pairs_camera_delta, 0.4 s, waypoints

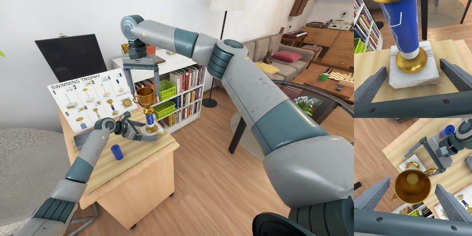R -151 -122 654, 0 76 66, -99 -8 9, 110. L -165 80 818, 60 17 78, 62 52 -59, 128. Camera 636, 0 -75 -66

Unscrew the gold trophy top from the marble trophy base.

R: position x=+0 y=+0 z=+0 | L: position x=+4 y=+2 z=+6 rotation rx=+0.0 ry=-0.1 rz=-0.1 grip=-40
